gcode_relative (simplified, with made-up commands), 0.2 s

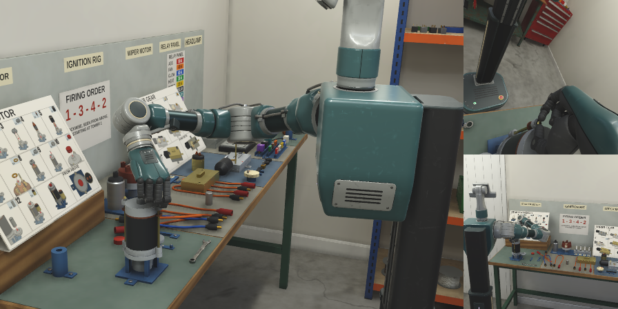R 460 -133 176, -1 -1 -100, -64 77 0, 0, tips 18 34 107, 20 55 108, 6 44 69, -10 41 61, -21 40 55. Base. Camera 158 1017 656, 11 -95 -28, -99 -13 4

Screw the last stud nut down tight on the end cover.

G91 G1 X1.4 Y-0.2 Z0.0 A-0.3 B-0.3 C-11.2 S0.0
M100 (thumb) -0.1 2.0 0.0
M100 (index) 0.2 -1.0 0.0
M100 (middle) 0.1 0.1 -2.3
